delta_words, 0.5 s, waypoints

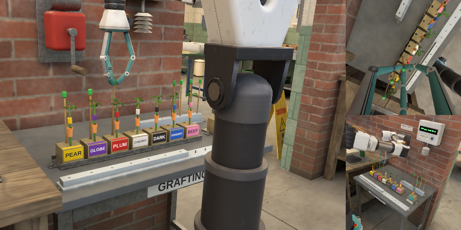R -166 174 986, 0 100 0, 60 0 -80, 7, tips 0 -9 198, 8 5 199, -10 6 198. Camera 401, 1 27 96, 100 -5 0

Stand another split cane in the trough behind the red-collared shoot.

R left 8 down 25 close 7t500503499i494497498m505497498
